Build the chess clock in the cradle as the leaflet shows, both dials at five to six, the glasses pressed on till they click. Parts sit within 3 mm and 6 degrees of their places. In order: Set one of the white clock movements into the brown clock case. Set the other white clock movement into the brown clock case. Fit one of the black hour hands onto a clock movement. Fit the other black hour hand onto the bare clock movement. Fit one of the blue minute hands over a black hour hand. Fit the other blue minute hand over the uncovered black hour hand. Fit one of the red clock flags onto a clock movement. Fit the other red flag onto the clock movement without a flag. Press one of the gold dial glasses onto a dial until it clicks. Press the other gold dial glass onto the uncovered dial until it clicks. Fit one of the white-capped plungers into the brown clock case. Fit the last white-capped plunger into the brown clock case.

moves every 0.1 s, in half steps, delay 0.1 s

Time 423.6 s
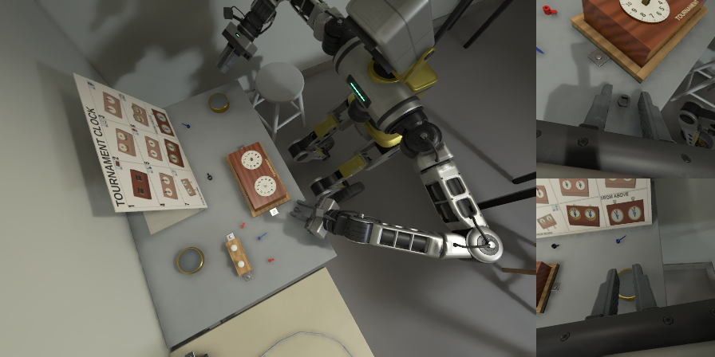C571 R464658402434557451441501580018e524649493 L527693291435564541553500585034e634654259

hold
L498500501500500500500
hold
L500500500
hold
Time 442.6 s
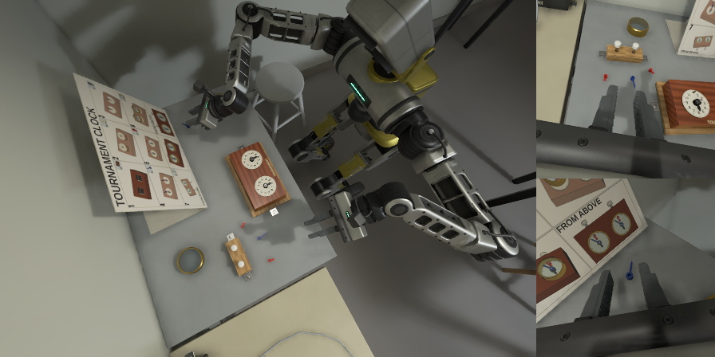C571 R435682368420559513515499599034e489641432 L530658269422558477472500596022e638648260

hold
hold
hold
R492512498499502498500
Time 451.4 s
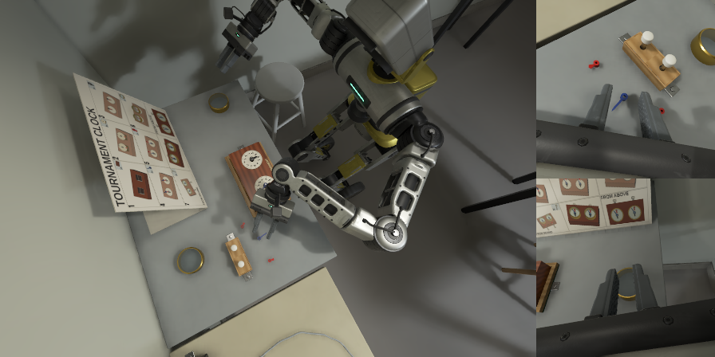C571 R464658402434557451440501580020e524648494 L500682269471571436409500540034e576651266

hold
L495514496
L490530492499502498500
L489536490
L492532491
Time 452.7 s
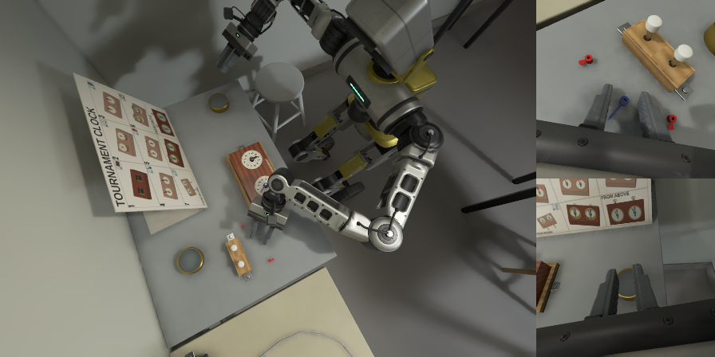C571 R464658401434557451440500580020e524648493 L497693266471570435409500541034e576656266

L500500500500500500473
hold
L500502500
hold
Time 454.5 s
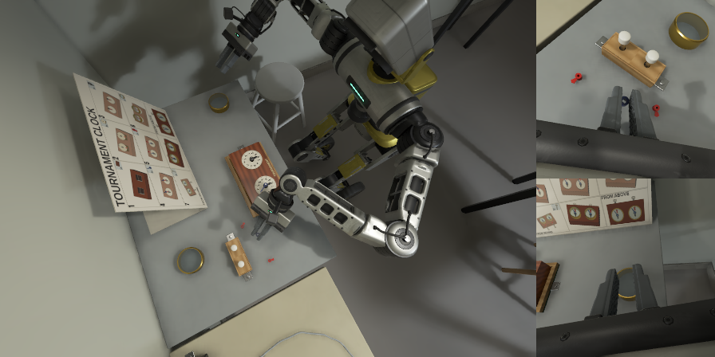C571 R464658402434557451440501580020e524648493 L495680269450571450429501571011e586650261

L489456540500562500500
L489464547500560500500
L489472551500560500500e522490494
L491478555500560500500e518492496
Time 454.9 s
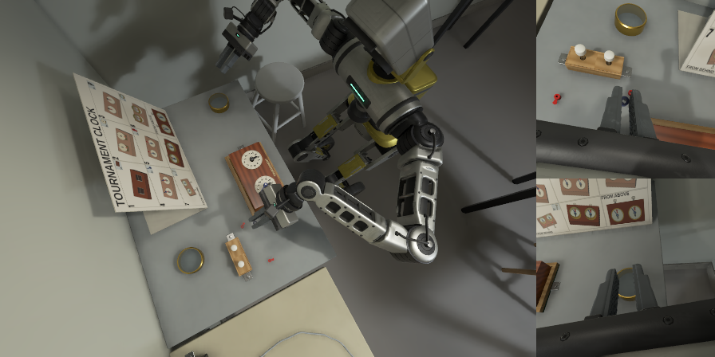C571 R464658402434557451440501580020e524647494 L493671278433571478468500595011e593648258

L494482555500560500500e512494497
L493490558500562500500e500506500
Re500498500 L493490558500562500500e492506502
L495496557500560500500
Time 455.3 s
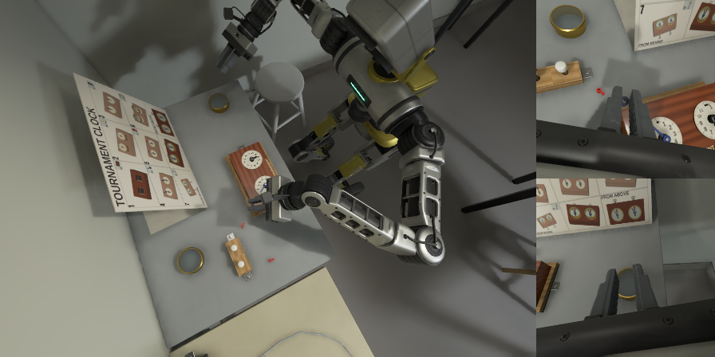C571 R464658401434557451440500580020e524647494 L491667291430571510514500599011e593649258

L497496556500560500500
L498498558500560500500
L499500559500560500500
L501502558500562500500
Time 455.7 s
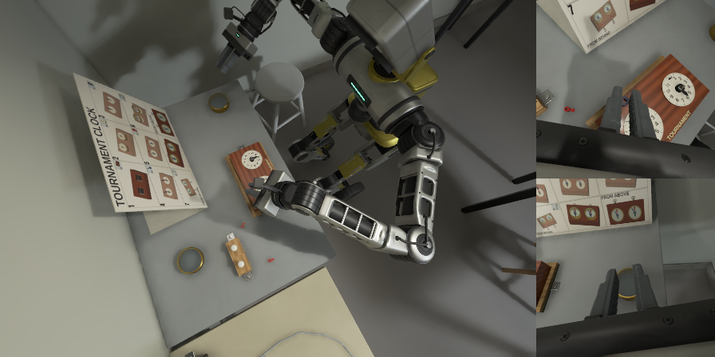C571 R464658402434557451440500580020e524647494 L490667303441571539555500583011e586651260

L501502558500562500500
L501504558500562500500
L503504559498560501500
L503506559498560501500
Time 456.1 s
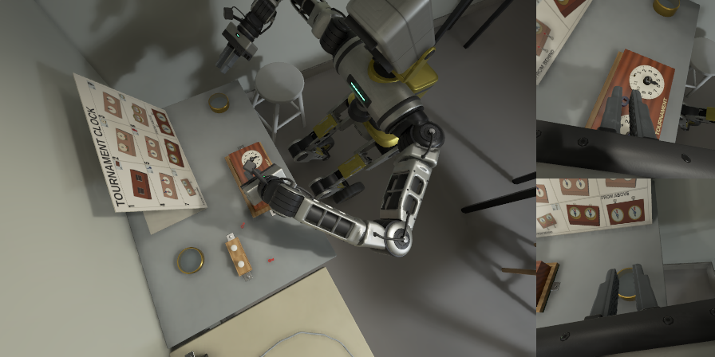C571 R464658402434557451440500580020e524647494 L491667316465570562587499549011e574653267

L502508557500558500500
L502512553500554500500
L502516546500548500500
L503518531500536500500
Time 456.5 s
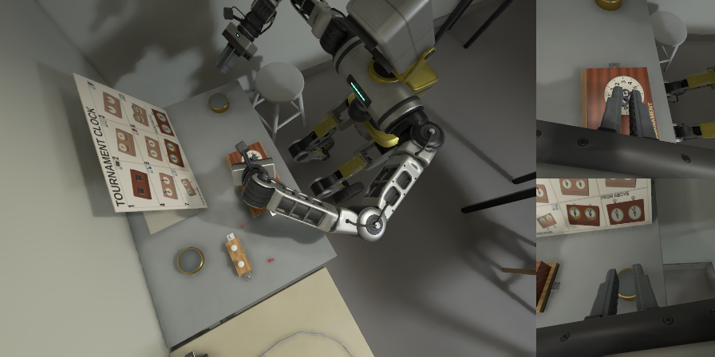C571 R464658402434557451440500580020e524647494 L491669328494570571600500509011e560653277

L502518518500524500500
L501512506500512500500
hold
hold
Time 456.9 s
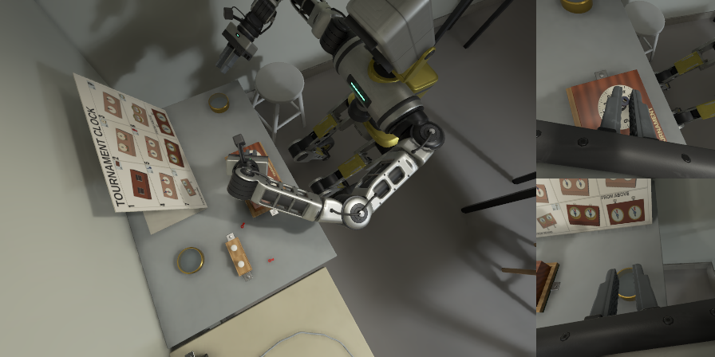C571 R464658401434557451440500580020e524647494 L491672332505570571600500493011e557654281

L502508499499500503500
L502516499
L500516500
L500510500
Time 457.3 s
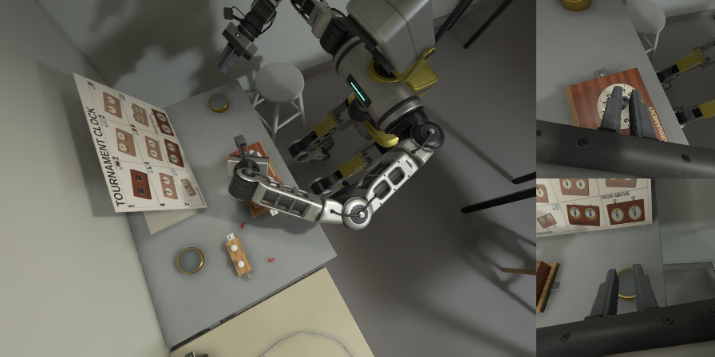C571 R464658401434557451440500580020e524647494 L492674331504570571600501493011e558655280

L500506500
L499506498
L499508498
L502510499
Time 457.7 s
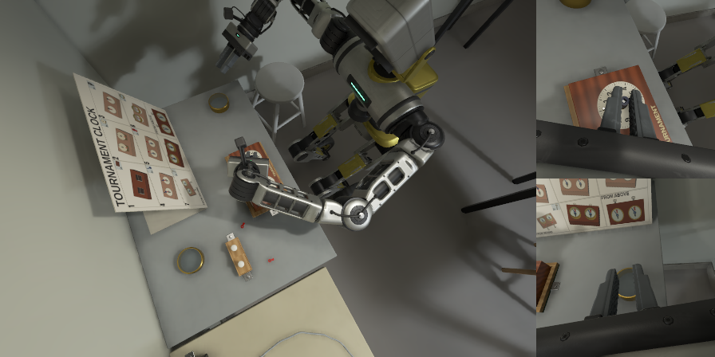C571 R464658402434557451440500580020e524647494 L492675331504570571600501493011e558656280

L500514500
L500516500
hold
L500502500
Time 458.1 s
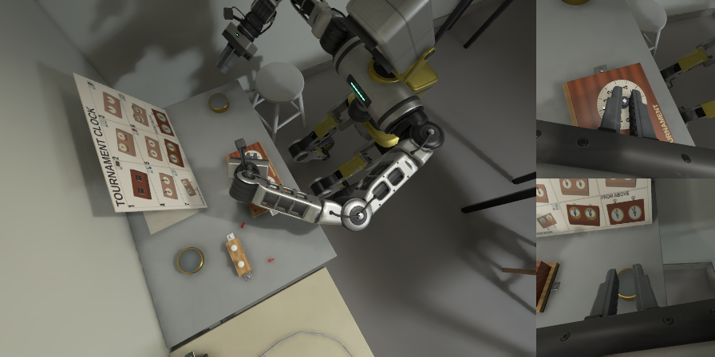C571 R464658402434557451440501580020e524647494 L492677331504570571600501493011e558657280

hold
hold
L500502500500500500510
L500502500500500500508
hold
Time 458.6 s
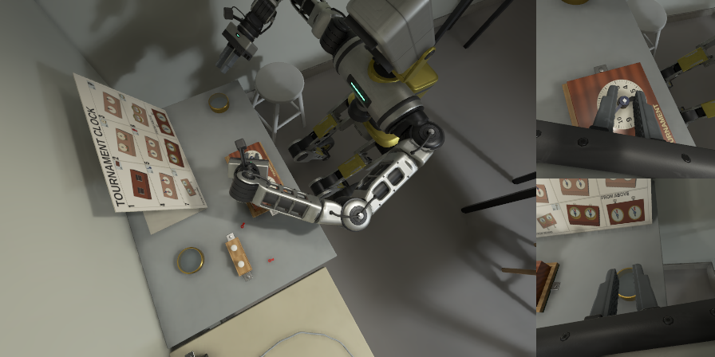C571 R464658402434557451440500580020e524647494 L492678331504570571600501493021e558657280

hold
L500490500
L500472500
L502460485496492498500
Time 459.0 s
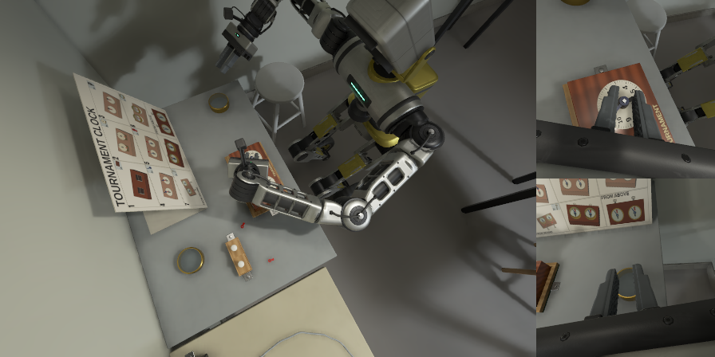C571 R464658401434557451440500580020e524647494 L492675331504570571600501493019e558655280

L506458456490480492500
L508466425484466486515
L509480405481456484500
L511492397477452481500
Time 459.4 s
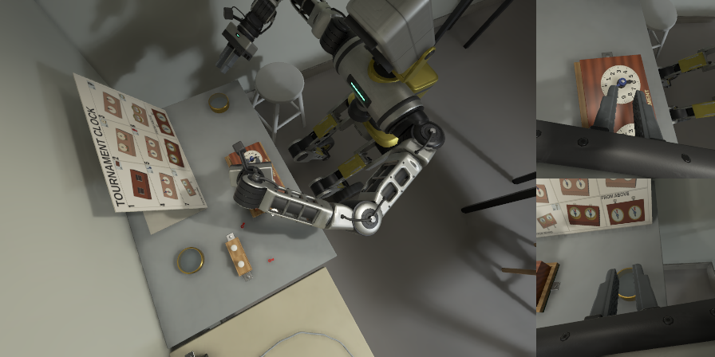C571 R464658401434557451440501580020e524647494 L493668317495578563598493517034e564649274

L511498397477452481500
L512500401477452481500
L513502403477452481500
L513504403477452481500
